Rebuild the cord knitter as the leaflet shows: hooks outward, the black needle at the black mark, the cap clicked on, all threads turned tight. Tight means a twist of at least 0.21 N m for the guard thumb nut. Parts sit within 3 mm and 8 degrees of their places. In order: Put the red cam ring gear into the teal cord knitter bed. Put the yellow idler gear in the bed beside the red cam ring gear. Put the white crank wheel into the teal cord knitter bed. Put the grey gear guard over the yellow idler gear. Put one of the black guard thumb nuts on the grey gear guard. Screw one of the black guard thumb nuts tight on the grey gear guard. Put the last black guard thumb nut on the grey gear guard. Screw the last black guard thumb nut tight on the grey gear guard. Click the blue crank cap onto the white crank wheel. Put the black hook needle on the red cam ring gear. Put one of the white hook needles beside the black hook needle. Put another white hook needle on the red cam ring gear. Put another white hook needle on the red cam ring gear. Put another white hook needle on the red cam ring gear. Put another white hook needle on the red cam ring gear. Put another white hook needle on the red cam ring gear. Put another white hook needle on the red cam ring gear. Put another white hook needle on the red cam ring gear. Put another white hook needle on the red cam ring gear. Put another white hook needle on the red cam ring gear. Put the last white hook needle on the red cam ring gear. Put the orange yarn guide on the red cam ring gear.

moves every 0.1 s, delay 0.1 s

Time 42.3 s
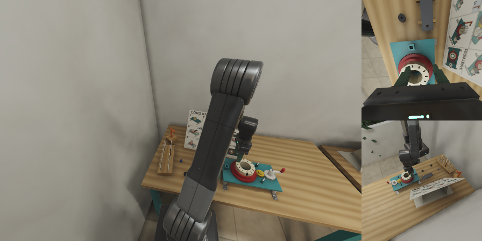C535 R580650370502600499519500598058e532524326

R449510518
R449512517
R450514517501500501500
R452518517
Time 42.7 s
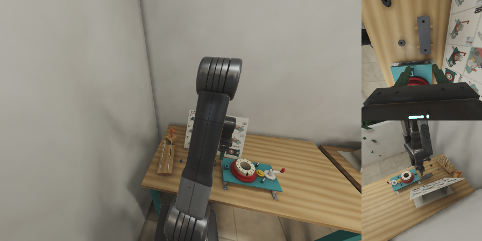C535 R559655377502600499519500598058e523524331

R454523516
R460530514500499501500
R468535512
R479534508500500501500
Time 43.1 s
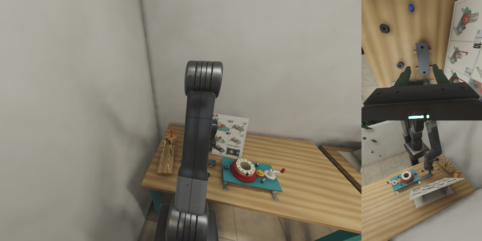C535 R540665384501600500519500598058e515528340

R489527503
R496517500
R499507499
hold
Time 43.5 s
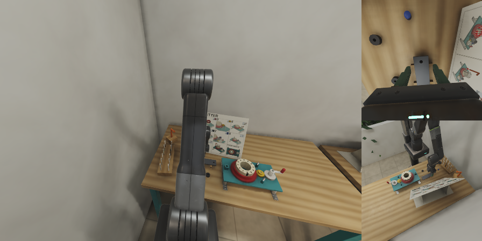C535 R534676386501600499519501598058e513535350

hold
R500505499
R499511499501500501500
R499512498
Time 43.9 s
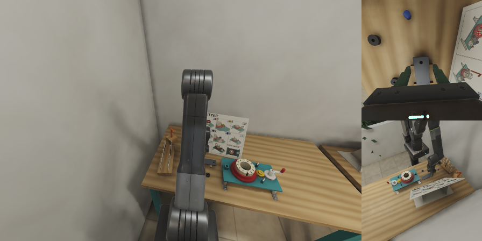C535 R534678387500600500519500598058e513536351

R499508499
R500505499
R500503499
R500502499
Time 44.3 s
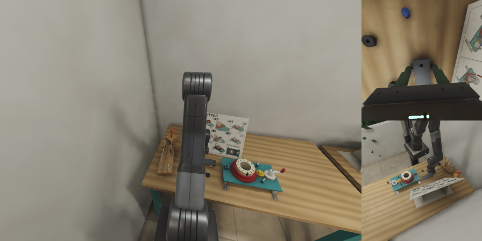C535 R533682387499600500519500598058e513539354

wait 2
R500499499500500500460
R500499499500500500460
R500499499500500500460
hold
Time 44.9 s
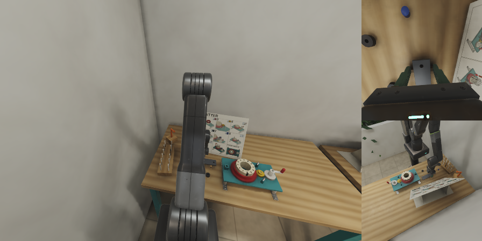C535 R533683386499600500519500598058e514539355

R500499500500500500460
R500499500500500500490
R500500499500500499490
R499500499500500499490
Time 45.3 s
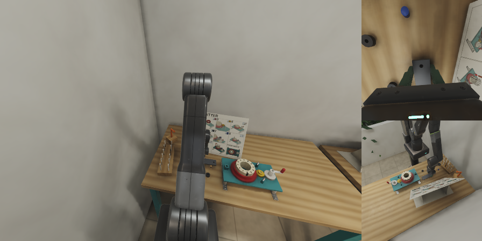C535 R533682387499600500519500598043e514539355

R499499499
hold
hold
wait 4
R500486499500501500500
